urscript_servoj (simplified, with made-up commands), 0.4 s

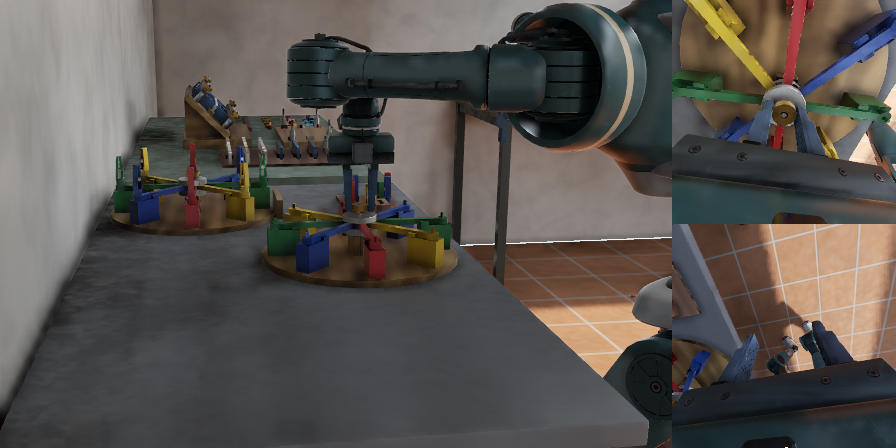R joints 96 46 -91 93 -86 93 -106, 499 -235 178, 1 0 -100, -46 -89 0, 69. L joints 90 39 -96 92 -90 84 -160, 496 179 97, 0 0 -100, -56 -83 0, 28. Torso joints 366. Base. Camera -636 1100 427, 77 -59 -24, -61 -79 0
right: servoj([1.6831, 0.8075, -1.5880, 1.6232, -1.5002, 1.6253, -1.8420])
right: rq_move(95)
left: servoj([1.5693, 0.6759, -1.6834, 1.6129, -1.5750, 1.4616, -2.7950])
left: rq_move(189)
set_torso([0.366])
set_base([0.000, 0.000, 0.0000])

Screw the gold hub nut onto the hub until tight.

left: servoj([1.5690, 0.6755, -1.6830, 1.6127, -1.5755, 1.4622, -2.8141])
left: rq_move(154)
